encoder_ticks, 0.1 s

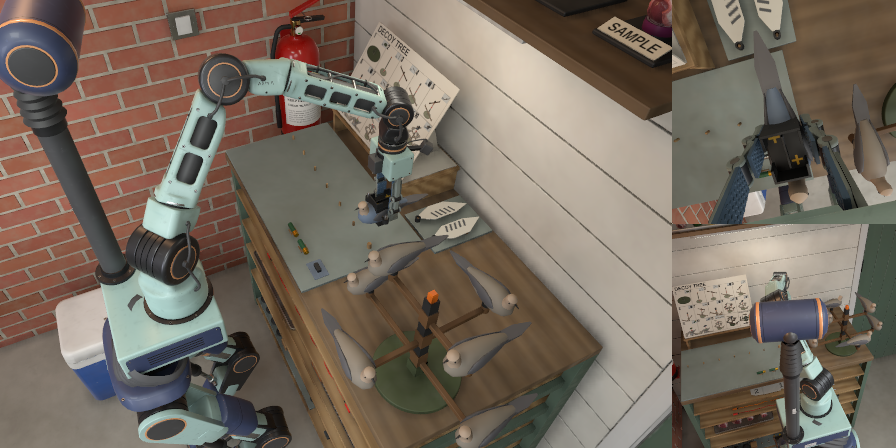R joints -35 35 -49 89 28 69 -20, 556 12 185, 0 1 -100, 0 -100 -1, 48. Torso joints 328. Base. Camera 35 -785 1092, 30 63 -72, 90 -43 0
1654,2452,1489,3057,2372,2831,1821,48,328,0,0,2048

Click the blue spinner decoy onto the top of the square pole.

1695,2436,1474,2999,2355,2897,1795,38,327,0,0,2048
